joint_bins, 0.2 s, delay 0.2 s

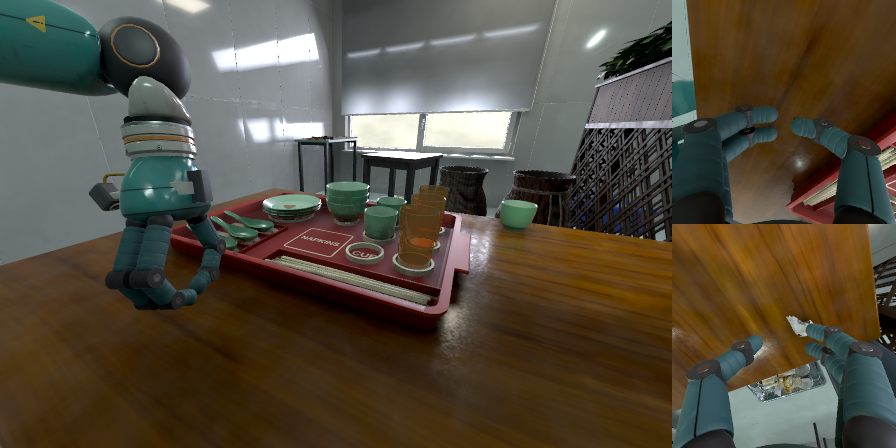R joints 78 97 -66 63 105 -81 38, 467 -639 846, -2 0 -100, 61 -79 -1, 48, tips 0 -33 145, 12 32 147, -12 32 147. L joints 92 65 -72 112 -84 82 58, 418 157 784, -22 -9 -97, 97 -15 -20, 13, tips 0 16 129, 12 -14 131, -12 -14 131. Torso joints 391. Base. Head 0 21. Camera 189 0 955, 94 0 -35, 0 -100 0

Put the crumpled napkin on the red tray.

126 126 128 124 129 130 125 96 128 128 128 128 128 128 128 128 128 128 128 128 128 128 128 128 25 128 128 128 128 128 128 128 128 128 128 128 128 128 128 128
